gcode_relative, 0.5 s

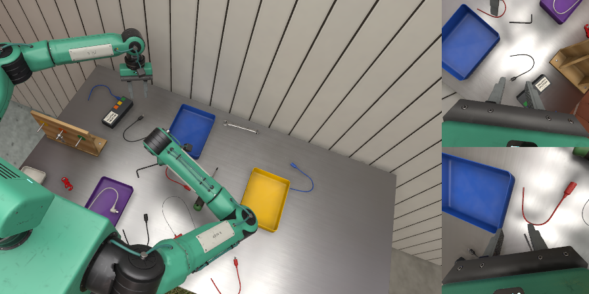R 517 -97 935, 29 -1 -96, -82 -51 -24, 51. L 651 94 1036, -29 -16 -94, -56 83 3, 40. Base. Camera 54 -354 2016, 47 7 -88, 38 -92 13

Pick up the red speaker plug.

T1 G91 G1 X-51.7 Y-125.2 Z-0.4 A4.9 B5.4 C-22.8 S50.5
T2 G91 G1 X-34.5 Y-96.0 Z65.1 A-12.4 B-9.7 C-28.2 S40.5
